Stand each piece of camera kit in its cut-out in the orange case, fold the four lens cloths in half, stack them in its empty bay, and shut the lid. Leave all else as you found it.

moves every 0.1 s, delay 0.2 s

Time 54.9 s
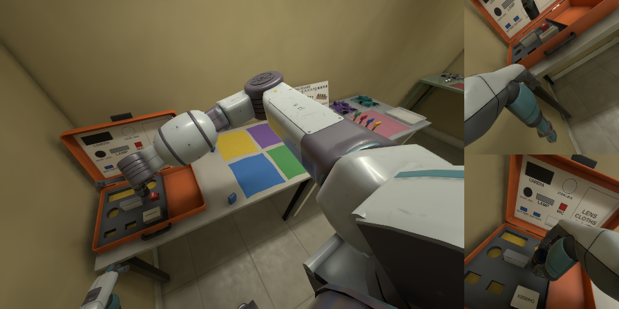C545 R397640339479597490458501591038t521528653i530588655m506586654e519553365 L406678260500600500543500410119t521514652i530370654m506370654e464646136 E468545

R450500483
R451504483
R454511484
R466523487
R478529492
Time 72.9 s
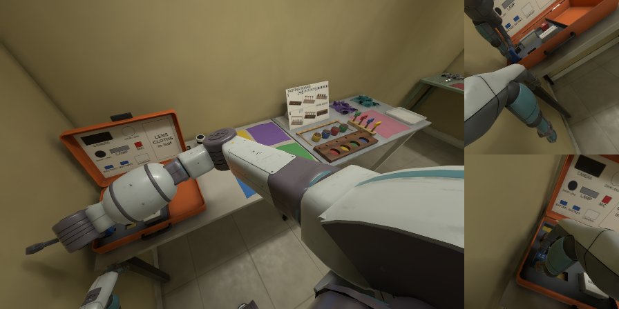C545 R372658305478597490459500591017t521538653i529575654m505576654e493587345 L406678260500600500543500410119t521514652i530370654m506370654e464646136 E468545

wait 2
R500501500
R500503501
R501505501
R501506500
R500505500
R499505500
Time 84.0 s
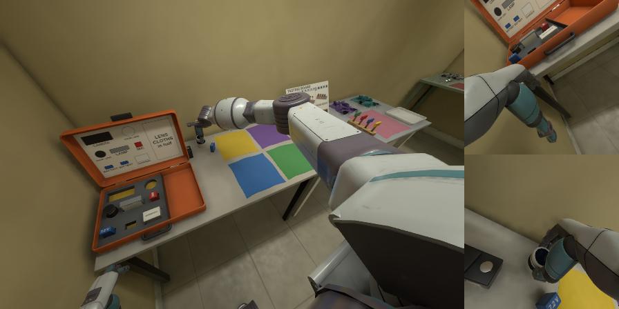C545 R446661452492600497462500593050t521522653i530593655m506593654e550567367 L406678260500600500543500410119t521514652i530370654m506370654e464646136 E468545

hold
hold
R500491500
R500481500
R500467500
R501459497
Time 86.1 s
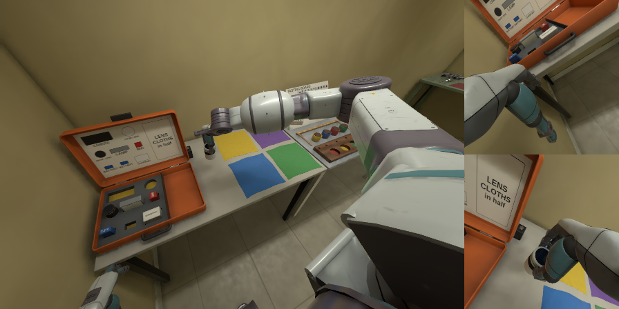C545 R470635395492600498463499593049t522522653i530593654m506592654e597552360 L406678260500600500543500410119t521514652i530370654m506370654e463646136 E468545

R460500466e463506513
R452500474e453506515
R449499478e449506514
R450500479e448507512
R450499479e448507510
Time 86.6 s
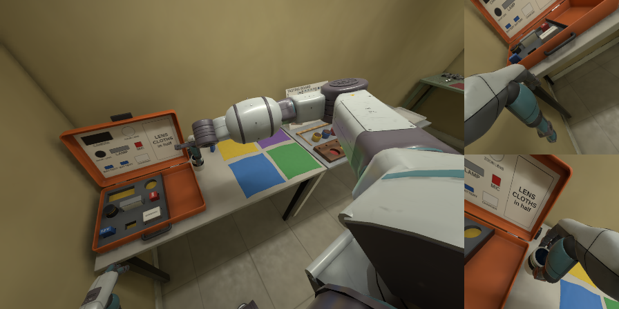C545 R449635377493600497462500593049t522522653i530593654m506592654e579555365 L406678260500600500543500410119t521514652i530370654m506370654e464646136 E468545

R450499479e447506507
R450500479e447506505
R449498480e447505502
R450501480e447506500
R449501483e447506497
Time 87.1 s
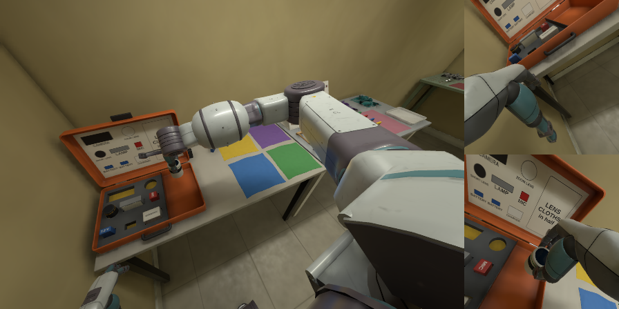C545 R426635367493600497462500593049t522522653i530593654m506592654e552558369 L406678260500600500543500410119t521514652i530370654m506370654e464646136 E468545

R449502487e448506495
R448505496e450507492
R451511504e454509491
R459517509e463510490
R470522509
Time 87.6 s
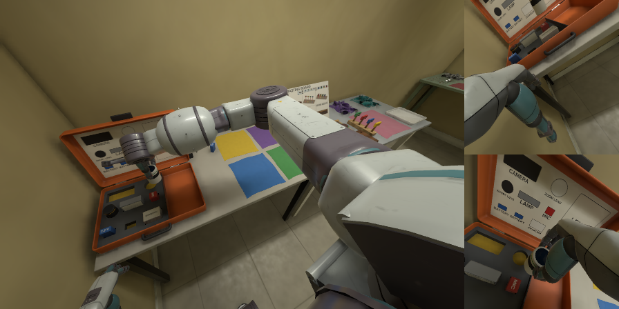C545 R400638363493600497462501593049t522522653i530593654m506592654e526562366 L406678260500600500543500410119t521514652i530370654m506370654e464646136 E468545

R485522507
R495519503
R501512501
R501505500
R501502500
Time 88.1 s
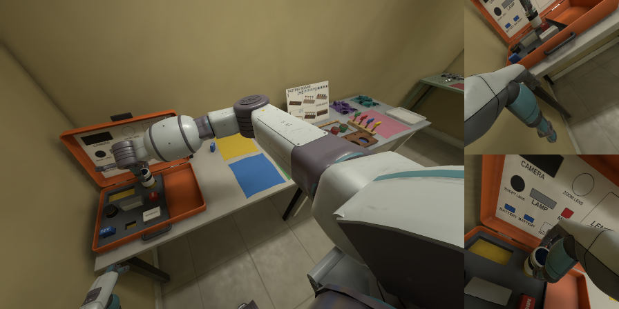C545 R391648365493600497462500593049t522522653i530593654m506592654e517567362 L406678260500600500543500410119t521514652i530370654m506370654e464646136 E468545

hold
hold
hold
R501500500
R501501500
R500503500
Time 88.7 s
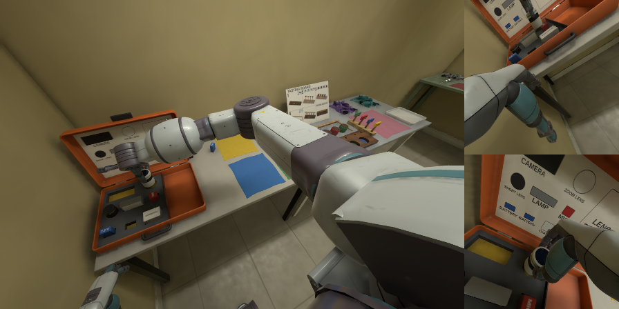C545 R392649366493600497462500593049t522522653i530593654m506592654e518568363 L406678260500600500543500410119t521514652i530370654m506370654e464646136 E468545

R500504500
R500504500
R500503500
hold
hold
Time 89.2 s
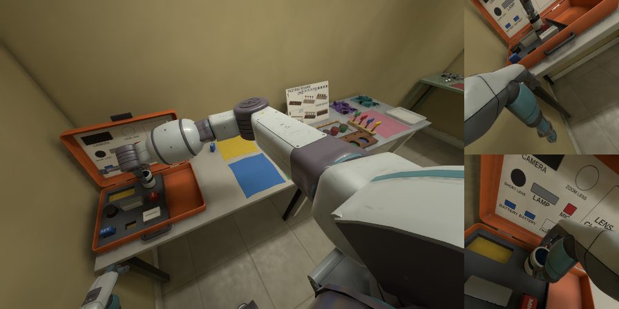C545 R392651366493600497462500593049t522522653i530593654m506592654e518569362 L406678260500600500543500410119t521514652i530370654m506370654e464646136 E468545

hold
R500499500
R500501500
R500503500
R500505500
R500505500
R500504500
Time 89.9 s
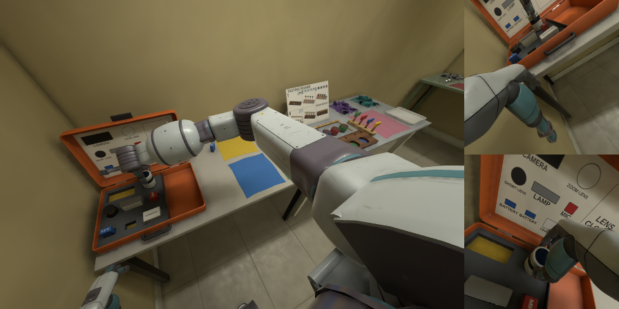C545 R392653366493600497462500593049t522522653i530593654m506592654e517570362 L406678260500600500543500410119t521514652i530370654m506370654e464646136 E468545

R500504500
R500504500
R500505500
R500504500
R500504500
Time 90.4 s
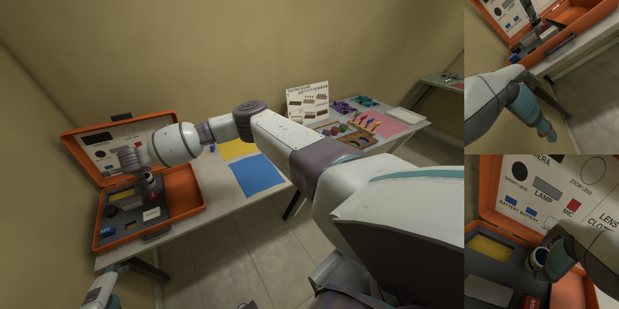C545 R392656366493600497462500593049t522522653i530593654m506592654e517571361 L406678260500600500543500410119t521514652i530370654m506370654e464646136 E468545

R501504500t501521497i498485498m501492498
R501504500
hold
R500501500
hold
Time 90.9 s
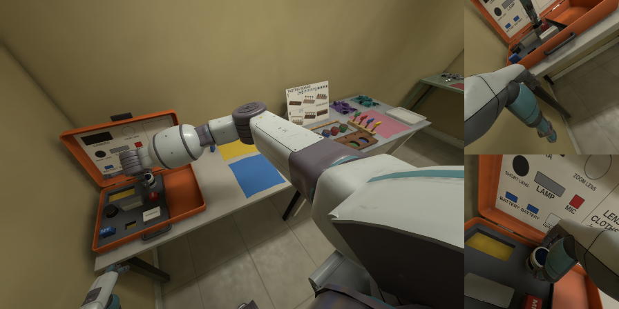C545 R392658366492600497462500593050t521521653i529592655m506591654e517572361 L406678260500600500543500410119t521514652i530370654m506370654e463646136 E468545

R500499500
hold
hold
hold
hold
hold
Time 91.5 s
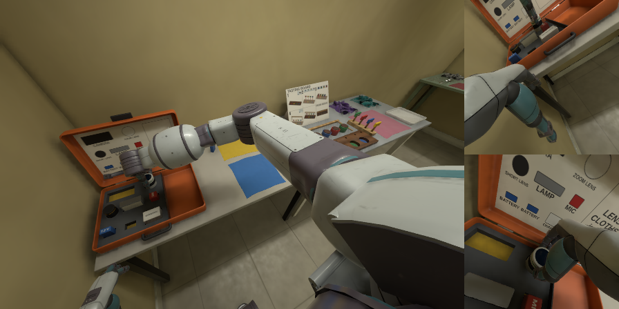C545 R392658366492600497462500593050t521521653i529592655m506591654e517572361 L406678260500600500543500410119t521514652i530370654m506370654e463646136 E468545

R499501500t502520497i500488498m501493498
Rt501509499i500494499m500497499
Rt500499500i499500500m500501500
Ri500501500
R500500500i500501500m500501500
Rt500499500i500501500m500501500
R500500500i500502500m500502500
Rt500495500i500507500m500506500
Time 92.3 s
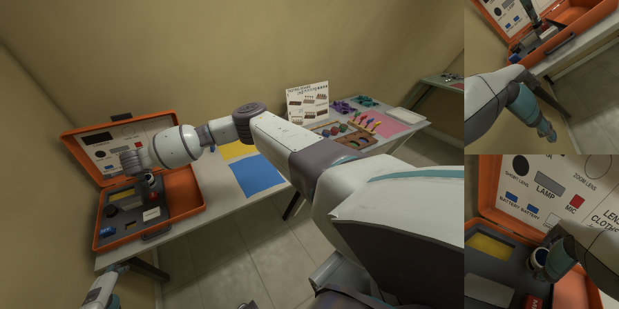C545 R392658366493600497462500593054t521519653i529594655m506593654e517572361 L406678260500600500543500410119t521514652i530370654m506370654e463646136 E468545

Rt501493500i500508500m500508500
Rt501495500m500507500
Rt501499500i501502500
Rt500501500
hold
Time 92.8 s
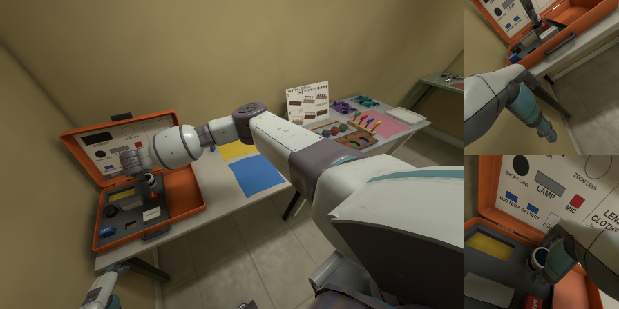C545 R392658366493600497462500593067t521514653i530602655m506602654e517572361 L406678260500600500543500410119t521514652i530370654m506370654e463646136 E468545

hold
R500491500
R500482500
R501469500500500501500
R506465497
R519464493499500502500
R533471489499499502500
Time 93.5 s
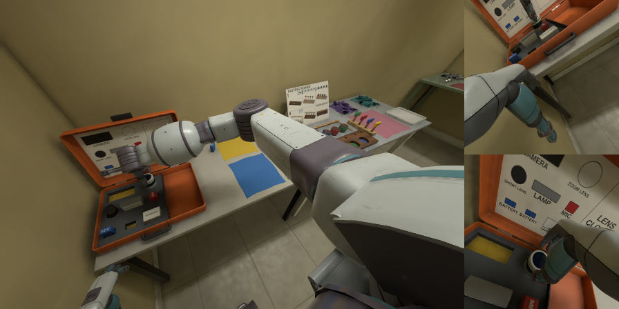C545 R392650366492600497462500593067t521514653i530602655m506602654e519567363 L406678260500600500543500410119t521514652i530370654m506370654e464646136 E468545

R545482489498499503500
R551490493498499503500
R554498502497499504500
R553501511497499505500
R552503519496499506500
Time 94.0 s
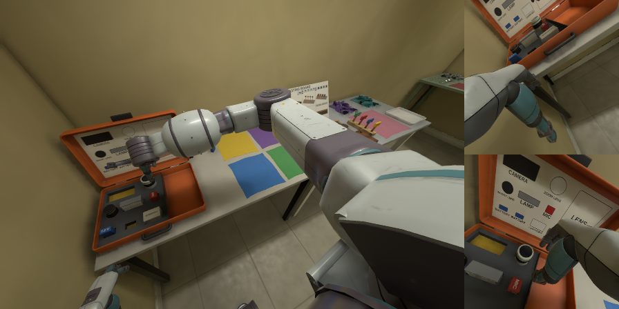C545 R411639362487599495461499592067t521514653i530602655m506602654e543563368 L406678260500600500543500410119t521514652i530370654m506370654e463646136 E468545

R550503522496499507500
R549503524496500506500
R549503524497500506500
R549503524497499506500e560493487
R549504524497499506500e558491484
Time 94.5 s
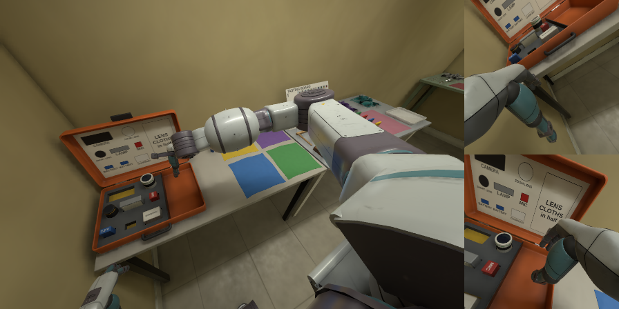C545 R436640371476597490460500592067t521514653i530602655m506602654e576563365 L406678260500600500543500410119t521514652i530370654m506370654e463646136 E468545

R549503525497500506500e555491482
R547503526497500506500e551492481
R541505532497500506500e541494483
R529505540497500507500e527494488
R510505547497500506500
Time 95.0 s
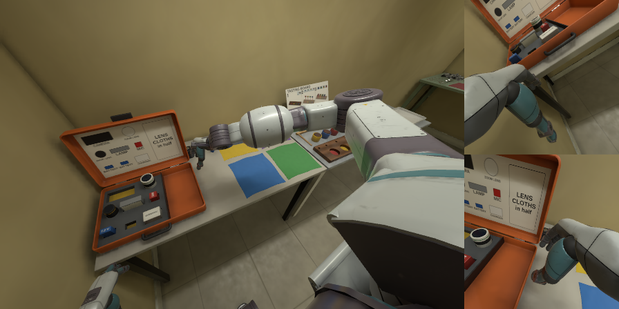C545 R461641386465592485459500591067t521514653i530602655m506602654e602559357 L406678260500600500543500410119t521514652i530370654m506370654e463646136 E468545

R493508549498500505500
R481507549498499504500
R479507548498500503500
R477506548499500504500e465499515
R477507547499501504500
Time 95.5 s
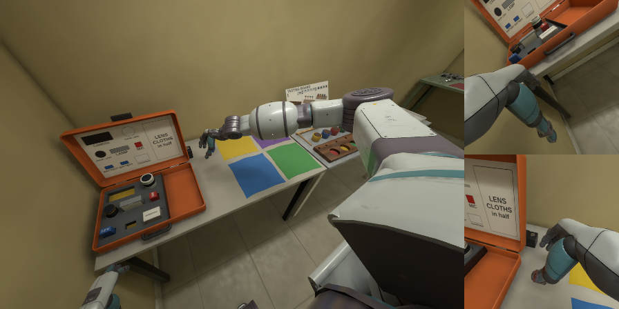C545 R460644407458588480458501591067t521514653i530602655m506602654e596558360 L406678260500600500543500410119t521514652i530370654m506370654e464646136 E468545

R476509546499500504500
R474510543499500504500
R472515529
R471519513500501501500
R475519500
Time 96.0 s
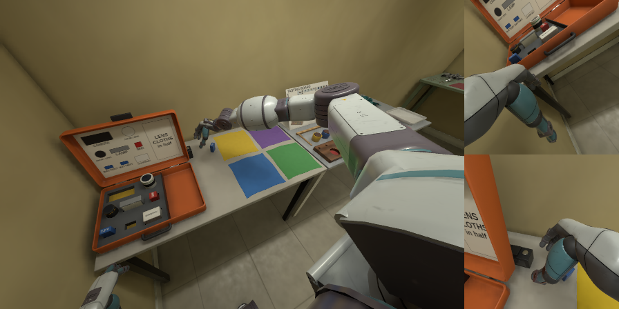C545 R446648431452585477458500591067t521514653i530602655m506602654e576560366 L406678260500600500543500410119t521514652i530370654m506370654e464646136 E468545

R482514496
R490508496
R495505497
hold
hold
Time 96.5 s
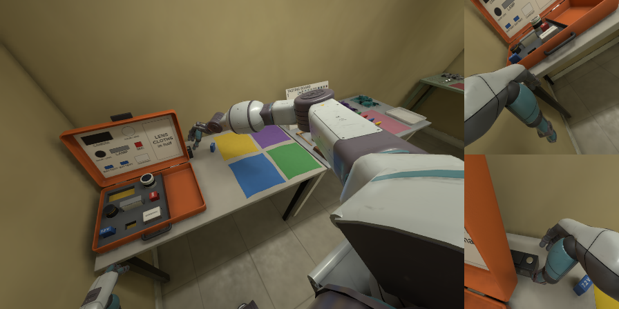C545 R438655430451585478459500591067t521514653i530602655m506602654e567564367 L406678260500600500543500410119t521514652i530370654m506370654e464646136 E468545

R500500499
hold
hold
R499501500
R498503499
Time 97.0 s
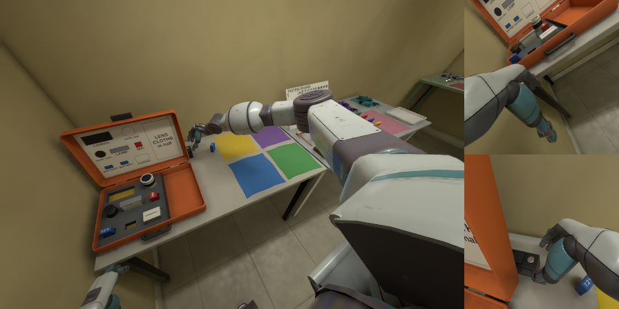C545 R438655430451585478459500591067t521514653i530602655m506602654e567564367 L406678260500600500543500410119t521514652i530370654m506370654e464646136 E468545

R497504499
R497505498
R496505498
R496506498
R497505499
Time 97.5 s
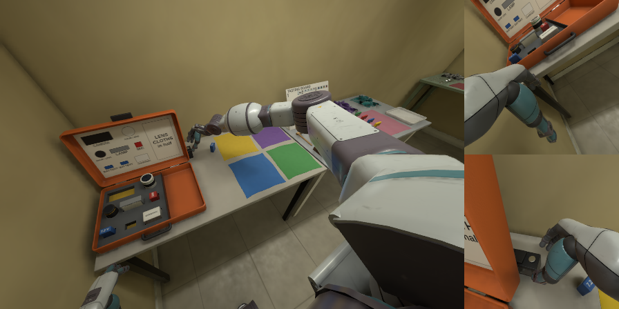C545 R436657430451585478459500591067t521514653i530602655m506602654e566566366 L406678260500600500543500410119t521514652i530370654m506370654e464646136 E468545

R497505499
R497505498
R497505498
R497505498
R497505499
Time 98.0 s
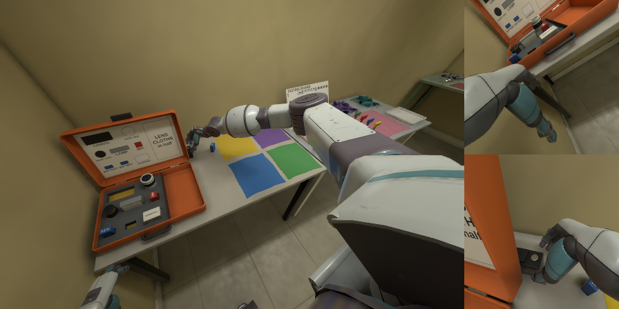C545 R435659429451585478459500591067t521514653i530602655m506602654e564567366 L406678260500600500543500410119t521514652i530370654m506370654e464646136 E468545

R497505499e495500500
R497505499
R496504498
R496506498
R497505498
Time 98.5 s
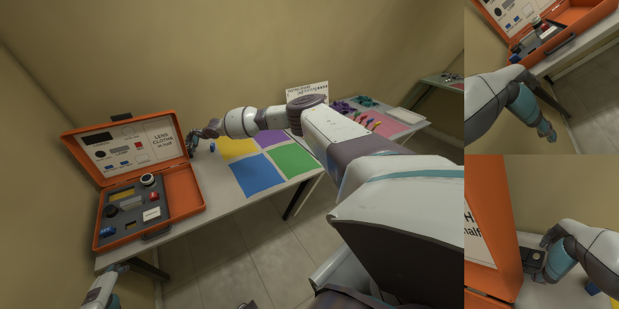C545 R433662428451585478459500591067t521514653i530602655m506602654e562568366 L406678260500600500543500410119t521514652i530370654m506370654e463646136 E468545

R497504499
R497505498
R497505499
R497505498
R497505499
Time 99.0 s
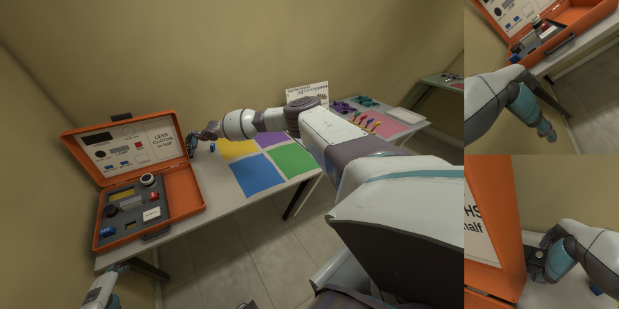C545 R431665427451585478459500591067t521514653i530602655m506602654e560570366 L406678260500600500543500410119t521514652i530370654m506370654e463646136 E468545

R497505498
R498503499
R498501499
R499500500
hold
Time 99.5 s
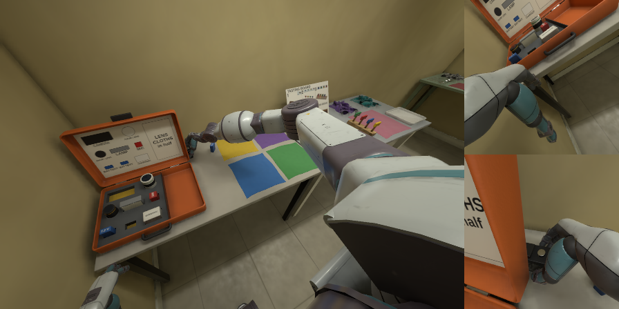C545 R430666427451585478459500591067t521514653i530602655m506602654e559571366 L406678260500600500543500410119t521514652i530370654m506370654e463646136 E468545

hold
Rt500502500i500499500m500499501
Rt500505500i500496500m500495501
Rt500508500i500492500m500492500
Rt500510500i500490500m500490500
Rt500511500i500489500m500489500
Rt500510500i500489500m500489500
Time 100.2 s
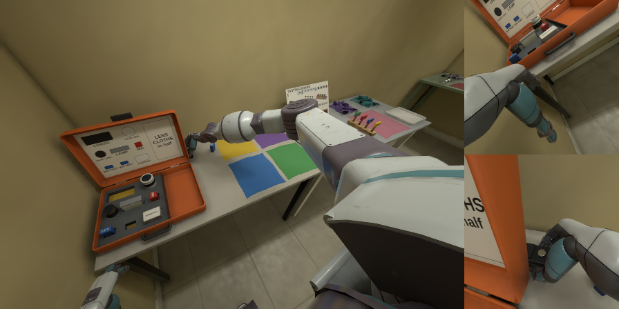C545 R430666427451585478459500591053t521521653i530595655m506594655e559571366 L406678260500600500543500410119t521514652i530370654m506370654e463646136 E468545

Rt500499499i500498499m500499499
Rt501507498i500494498m500497498
Rt501517496i499490497m500496497
Rt501524495i499485497m500493498
hold
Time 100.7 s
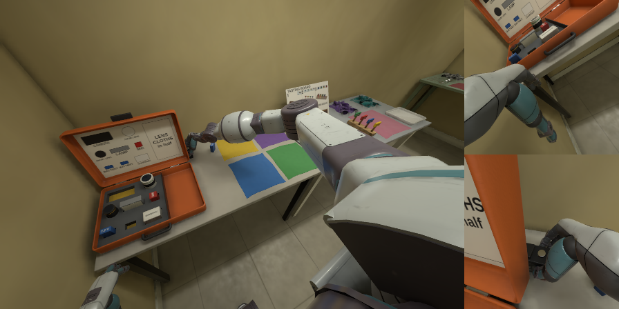C545 R430667427451585478459500591045t522524653i530590654m506590654e559572366 L406678260500600500543500410119t521514652i530370654m506370654e464646136 E468545

Rt502523495i500484497m501492498
hold
hold
R503500501
R507500503
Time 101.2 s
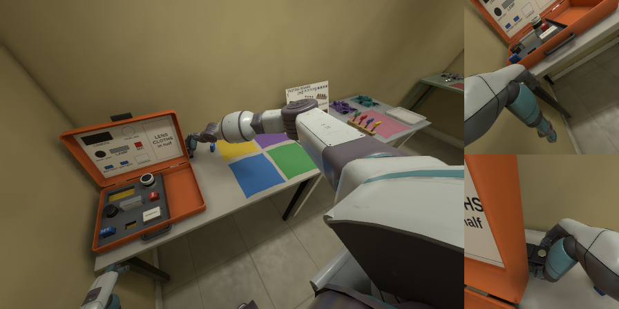C545 R430667427451585478459500591044t521525653i530589655m506590654e559572366 L406678260500600500543500410119t521514652i530370654m506370654e463646136 E468545

R512499505
R516499507
R519499509
R521499509
R521499509
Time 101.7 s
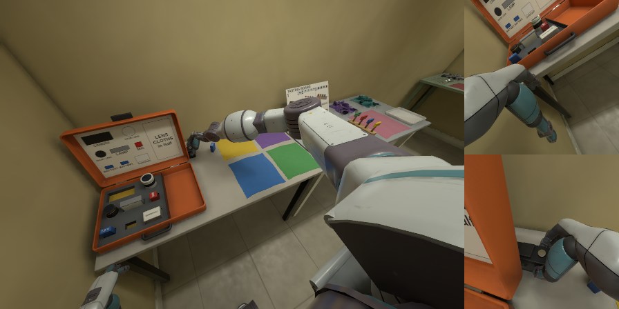C545 R436667429451585478459500591044t522525653i530589655m506590654e562570366 L406678260500600500543500410119t521514652i530370654m506370654e464646136 E468545

R520499508
R520499509
R520499509
R519499508
R517499507
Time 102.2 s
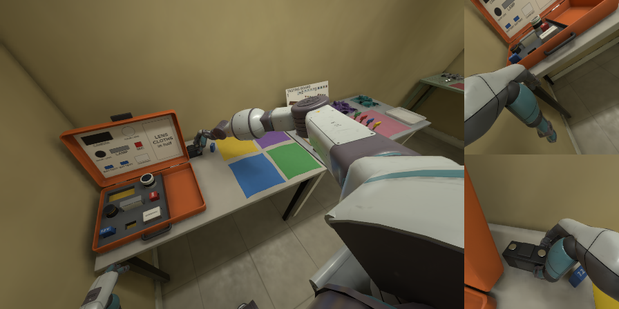C545 R446666434451585478459500591044t521525653i530589655m506590654e568569365 L406678260500600500543500410119t521514652i530370654m506370654e464646136 E468545

R513499505
R508499503
R505499502
R503499501
R502499501
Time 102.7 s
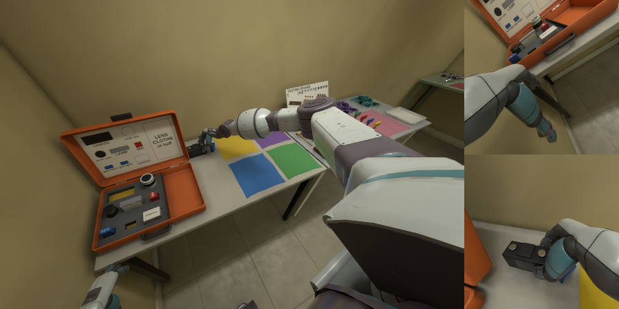C545 R451666436451585478459500591044t521525653i530589655m506590654e572570364 L406678260500600500543500410119t521514652i530370654m506370654e463646136 E468545

Re499497501
hold
hold
hold
hold
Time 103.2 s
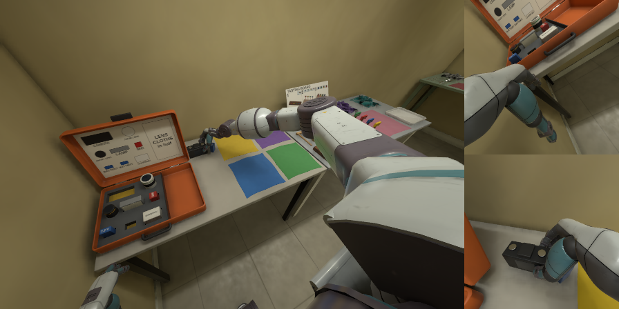C545 R452666436451585478459500591044t521525653i530589655m506590654e572569364 L406678260500600500543500410119t521514652i530370654m506370654e463646136 E468545

hold
R499499499
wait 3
Rt502518497i500488498m500494499
Rt501506499i500496499m500498499
Rt500499500i500501500m500501500
hold
Rt500499500i500501500m500501500
Rm500501500
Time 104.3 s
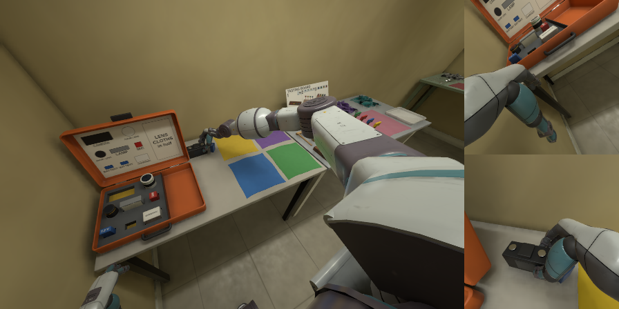C545 R452666436451585478459500591047t521523653i530590655m506591654e572569365 L406678260500600500543500410119t521514652i530370654m506370654e463646136 E468545

Rt500498500i500503500m500503500
Rt501494500i500509500m500506500
Rt501493500m500507500
Rt500496500i500505500
Rt500499500
R500499500
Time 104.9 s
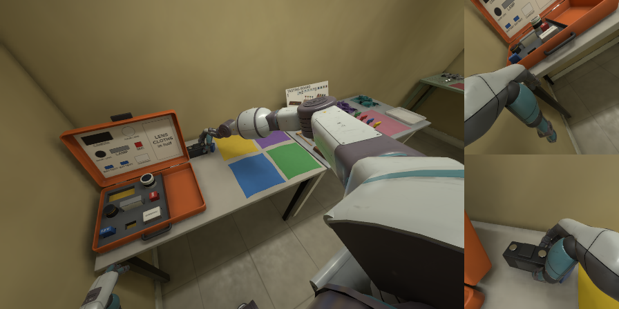C545 R452666436451585478459500591061t522517653i530599655m506598655e572569365 L406678260500600500543500410119t521514652i530370654m506370654e463646136 E468545

hold
hold
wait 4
R501501501
hold
hold
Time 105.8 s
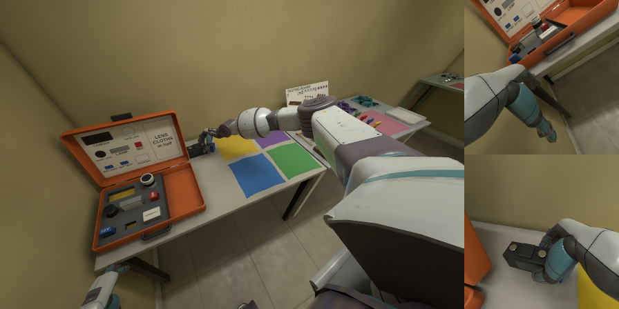C545 R452666436451585478459500591062t521516653i530599655m506599655e572569365 L406678260500600500543500410119t521514652i530370654m506370654e463646136 E468545

hold
R497499498501500498500
R494499497502500496500
R490497496503500493500
R489498495504500490500
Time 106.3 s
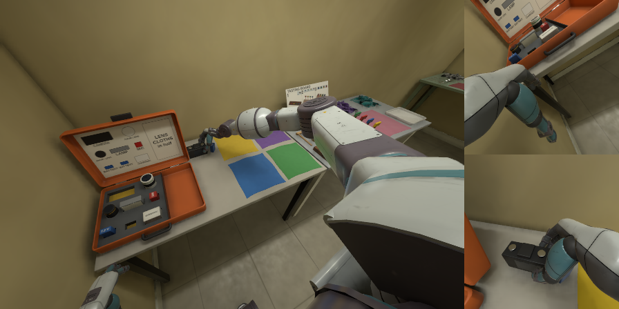C545 R451666436453586479459500591062t521516653i530599655m506599655e571567365 L406678260500600500543500410119t521514652i530370654m506370654e463646136 E468545

R485496493505500489500e483486506
R485496493506500488500e482490505
R485496494505500488500
R486495495505500489500
R490497496504500492500
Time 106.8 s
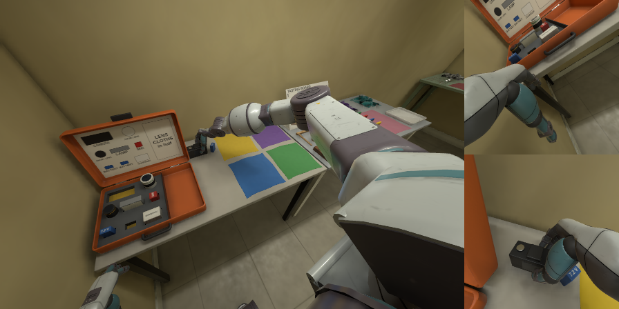C545 R446665433468594486459500591062t521516653i530599655m506599655e563561368 L406678260500600500543500410119t521514652i530370654m506370654e464646136 E468545

R493499497503500494500
R497499499
R498499499
hold
hold
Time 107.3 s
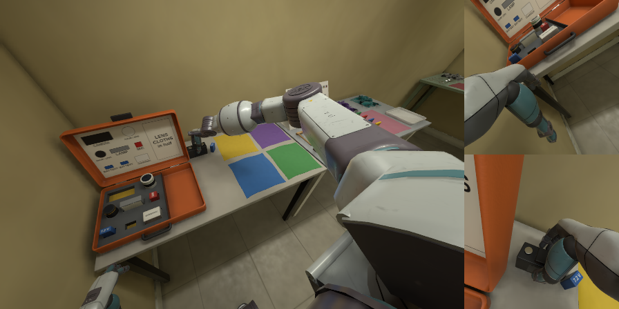C545 R442664432479597491459500591062t521516653i530599655m506599655e559560368 L406678260500600500543500410119t521514652i530370654m506370654e464646136 E468545

hold
Rt500503500i500498500m500498500
Rt500506500i500495500m500495500
Rt500509500i500491500m500491500
Rt500511500i500489500m500490500
Rt500499500i500489500m500489500
R500500500500500499500t500501500i500499500m500501500
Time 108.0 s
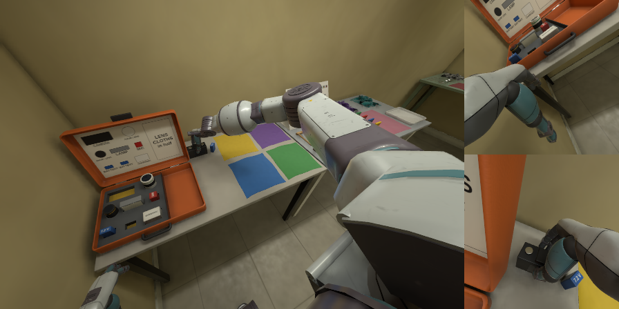C545 R442664432479597491459500591048t521523653i530591655m506591655e558560368 L406678260500600500543500410119t521514652i530370654m506370654e463646136 E468545

Rt501511498i499494498m500499498
Rt502524496i499490497m500497498
R500500500t502528494i500486496m500493498
Rt502525494i500485496
Rt502527494i500482496m500490498
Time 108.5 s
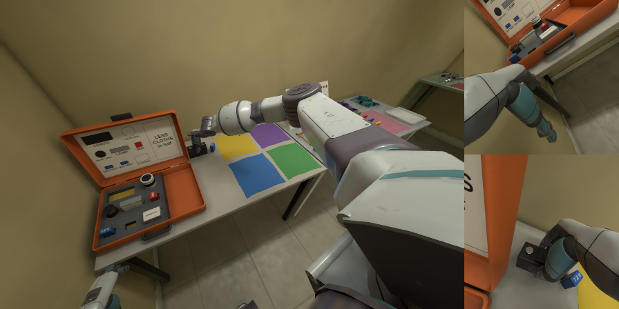C545 R442664432480597491459500591044t522525653i530589654m506590654e558560368 L406678260500600500543500410119t521514652i530370654m506370654e463646136 E468545

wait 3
R502492501
R504484501
R506472502
R509463501
R511456499
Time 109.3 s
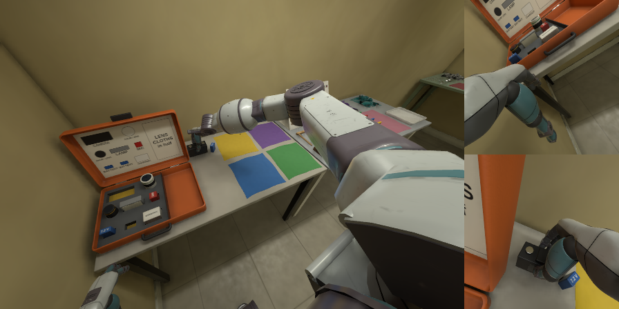C545 R444659432479597491459500591044t521524653i530589655m506589655e561557368 L406678260500600500543500410119t521514652i530370654m506370654e464646136 E468545

R513455495
R517461485
R520468474e533481495
R521479464e535486493
R520487459e534492492
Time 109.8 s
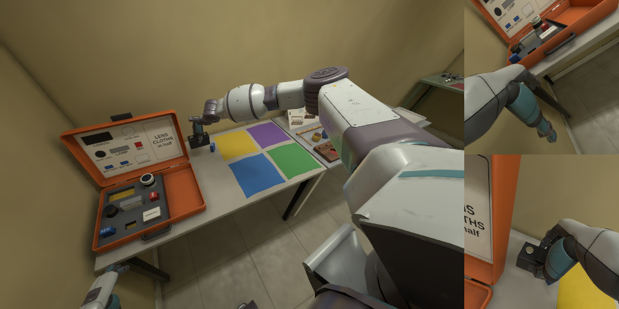C545 R451639427479597491459500591044t521524653i530589655m506589655e575546367 L406678260500600500543500410119t521514652i530370654m506370654e464646136 E468545

R520496456e532498491
R519497456e531499491
R519496456e529499490
R519498455e528500490
R515496454e523500491
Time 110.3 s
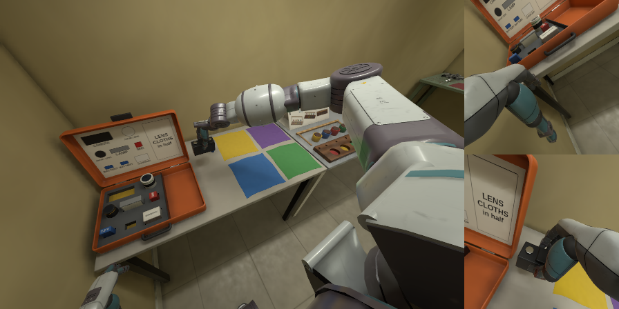C545 R461636405479597491459499591044t521524653i530589655m506589655e591545363 L406678260500600500543500410119t521514652i530370654m506370654e464645135 E468545

R508497454e515501494
R492497457e499503500
R477497462e483503507
R464500469e468504512
R458500476e460504514
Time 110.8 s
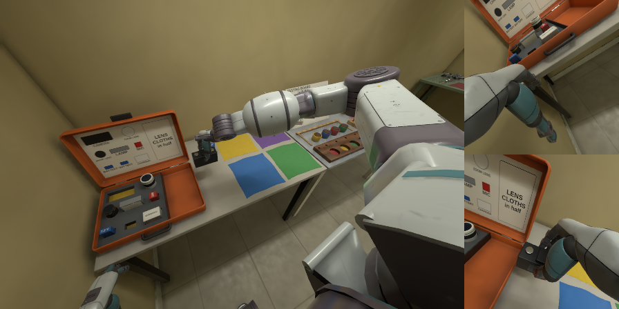C545 R461634384479597491459499591044t521524653i530589655m506589655e594546361 L406678260500600500543500410119t521514652i530370654m506370654e463646136 E468545

R454497480e456502514
R456499481e455503512
R456499481500500501500e455505510
R455497482e454504508
R456499480e453505507
